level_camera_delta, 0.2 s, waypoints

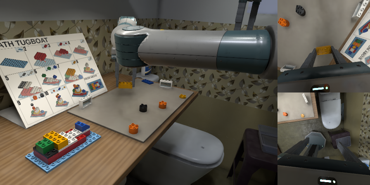R 472 63 957, 0 100 0, 73 0 68, 128. L -46 325 901, 0 100 0, -100 0 -8, 62. Camera 385, 2 38 93, 100 -5 0

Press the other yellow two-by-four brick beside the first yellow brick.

R499500499500500500500 L480492444500510500490
